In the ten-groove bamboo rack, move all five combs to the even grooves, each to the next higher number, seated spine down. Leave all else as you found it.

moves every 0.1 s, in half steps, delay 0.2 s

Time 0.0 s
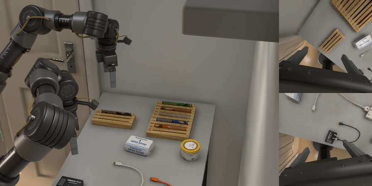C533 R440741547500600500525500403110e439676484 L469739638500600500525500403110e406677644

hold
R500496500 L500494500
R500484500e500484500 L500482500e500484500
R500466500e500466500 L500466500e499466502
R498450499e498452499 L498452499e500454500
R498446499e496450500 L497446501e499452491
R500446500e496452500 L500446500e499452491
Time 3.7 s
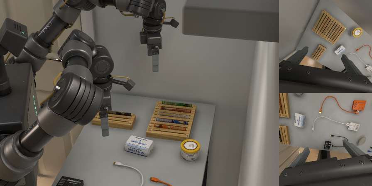C533 R468717538500600500510500401110e458651476 L510714624500600500510500401110e448652640

hold
L516514483500506500460e506504483
L528530467500510500460e513508468
L537552453500516500460e524518466
L540568449500518500460
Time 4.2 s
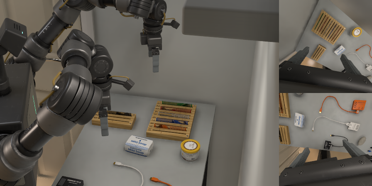C533 R468717538500600500510500401110e458651476 L512717621500600500507500400090e450653636

L539582455500520500460
L535588463500520500460
L527592469500520498469
L520594474498520498500
L515596477498520500500
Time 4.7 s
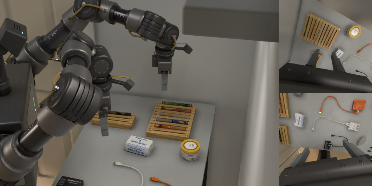C533 R468717538500600500510500401110e458651476 L521735611499600500492500400033e458661632

L514594483500518500500e539560511
L511584486500516500500e533556509
L508568492500514500500
L503540497
hold
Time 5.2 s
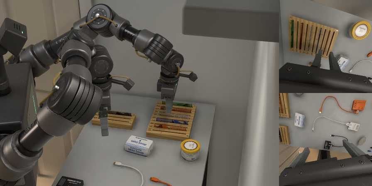C533 R468717538500600500510500401110e458651476 L524758606499600500476500403024e467675634

hold
hold
hold
L502540498498500498500
L503578497
L502580498
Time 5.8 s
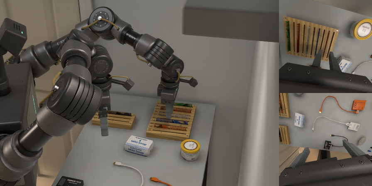C533 R468717538500600500510500401110e458651476 L525761606499600500474500403024e469678634

L502552500e516540512
L500528500e510528510
L498516500
hold
L500502500
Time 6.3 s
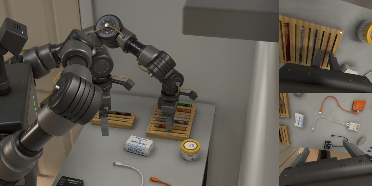C533 R468717538500600500510500401110e458651476 L525776606500600500474500403024e473688637

hold
hold
hold
L500500500500500500476
hold
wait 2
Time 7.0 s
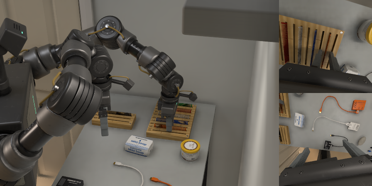C533 R468717538500600500510500401110e458651476 L525777606500600500474500403021e473689638

hold
hold
L500492500
L500480500
L498472500
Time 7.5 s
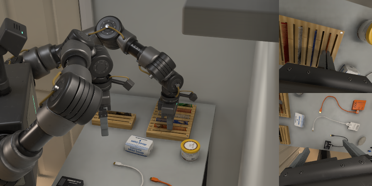C533 R468717538500600500510500401110e458651476 L525777606500600500474500403002e473689638

L497474497
L496482491
L495492478
L493498474
L495504478
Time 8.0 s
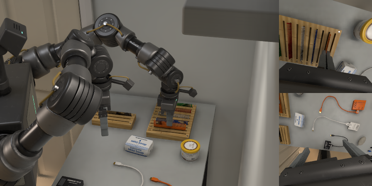C533 R468717538500600500510500401110e458651476 L525771604500600500474500403002e472686636

hold
L498502498
hold
hold
L500500500
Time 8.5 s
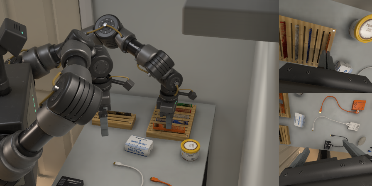C533 R468717538500600500510500401110e458651476 L524772601500600500474500404002e472686635

hold
L500502500
L502504500
L502508500
L500510500
L500512500
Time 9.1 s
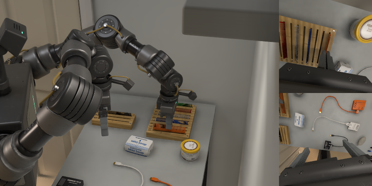C533 R468717538500600500510500401110e458651476 L524773601500600500474500403002e473687635

L500512500
L500512500
L500512500
L500510500500500500522
L500506500
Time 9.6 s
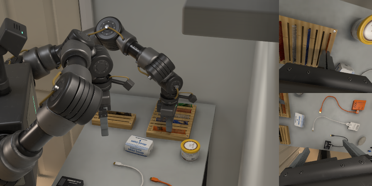C533 R468717538500600500510500401110e458651476 L524776601500600500474500403002e474689635

hold
hold
hold
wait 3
L498484500
L499468504
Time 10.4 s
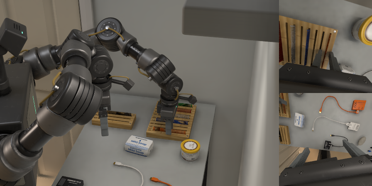C533 R468717538500600500510500401110e458651476 L524777601500600500474500403024e474690635

L507466526
L511478552e491482521
L515494569
L516506567
L510518545
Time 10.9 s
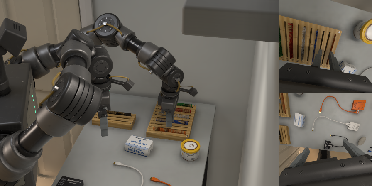C533 R468717538500600500510500401110e458651476 L526771609500600500474500403024e472686639

L506528520
L501526504
L500518500
L500508500
hold
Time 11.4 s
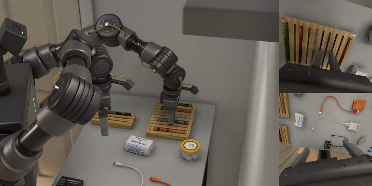C533 R468717538500600500510500401110e458651476 L528776615500600500474500403024e473689642

hold
hold
L500500500500500500476
hold
hold
hold
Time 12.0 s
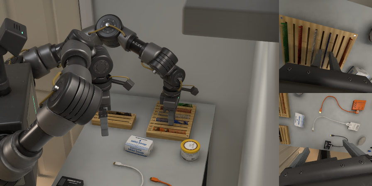C533 R468717538500600500510500401110e458651476 L528777615500600500474500403017e473690642

hold
hold
L500492500
L498480500
L498472498
L499474496
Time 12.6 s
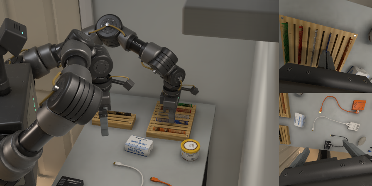C533 R468717538500600500510500401110e458651476 L528776615500600500474500403002e473689642

L498482489
L495490478
L493498476
L494504480
hold
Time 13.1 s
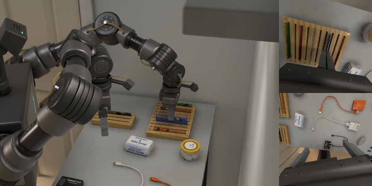C533 R468717538500600500510500401110e458651476 L527771612500600500474500404002e472686640

L499502496
hold
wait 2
L500502500
hold
L500506500502500500500
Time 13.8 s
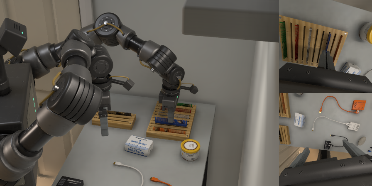C533 R468717538500600500510500401110e458651476 L526772610500600500474500403002e472687640

L500510500
L500512500
L500512500
L500512500
L500512500
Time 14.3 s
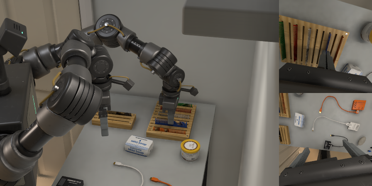C533 R468717538500600500510500401110e458651476 L526774610500600501474501403002e473688639

L500512500
L500508500500500500522
hold
hold
hold
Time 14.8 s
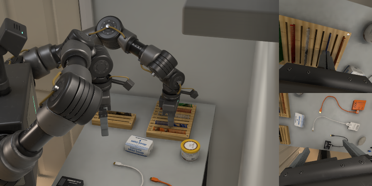C533 R468717538500600500510500401110e458651476 L526777610500600501474501403009e473690639

hold
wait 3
L498484500
L499468504e490476498
L506466528e490476506
L513476552e492486519
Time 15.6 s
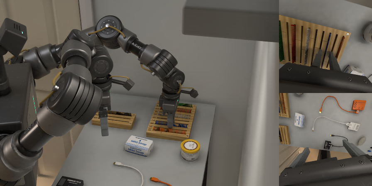C533 R468717538500600500510500401110e458651476 L526775610500600501474501403024e473689639

L516494567e496498528
L518506567498498500500e498506528
L512520546
L505528522500500500500
L501526504e506524510
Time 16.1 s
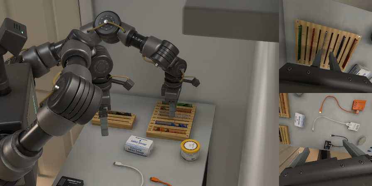C533 R468717538500600500510500401110e458651476 L530772624500600500475500403024e471687644

L500518500e507522506
L500508500
hold
hold
hold
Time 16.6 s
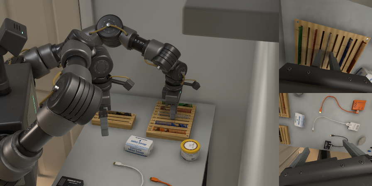C533 R468717538500600500510500401110e458651476 L530777625500600500474500403024e473691646

L500498500500500500476
L500500500
hold
hold
hold
hold
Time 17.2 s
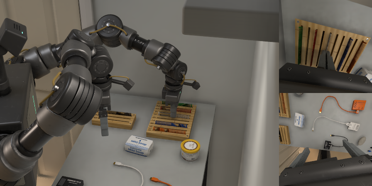C533 R468717538500600500510500401110e458651476 L530777625500600500474500403002e473691646

L500492500
L500480500
L500472500
L498474498
L496482489
L495490476
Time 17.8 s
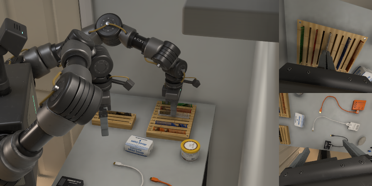C533 R468717538500600500510500401110e458651476 L530774625500600500474500403002e472689646

L493498474
L494504480
L496504491
hold
L500500500
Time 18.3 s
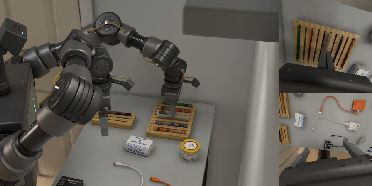C533 R468717538500600500510500401110e458651476 L529772620500600500474500403002e472688644

hold
hold
hold
L500502500
L502506500
L502510500
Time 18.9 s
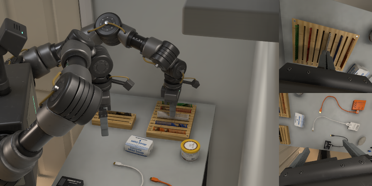C533 R468717538500600500510500401110e458651476 L529772620500600500474500403002e472688644

L500512500
L498512500
L500512500
L500512500
L500512500
